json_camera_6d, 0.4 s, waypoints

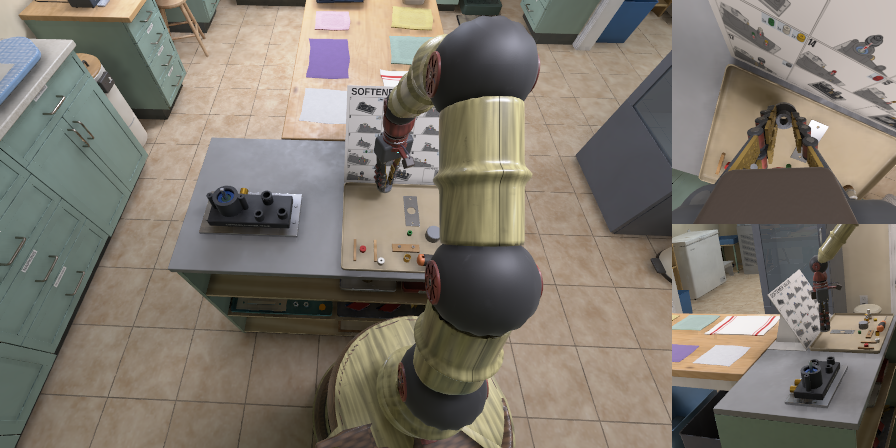R 153 -133 991, 0 51 86, 91 -35 21, 23. Camera 862, 0 -51 -86
{"arm": {"position": [0.153, -0.133, 0.991], "rotation": [-0.406, -0.785, 0.468, 0.914, -0.347, 0.211], "gripper": 0.023}}

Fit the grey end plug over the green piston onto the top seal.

{"arm": {"position": [0.007, -0.151, 0.920], "rotation": [-0.699, -0.613, 0.369, 0.715, -0.599, 0.361], "gripper": 0.020}}
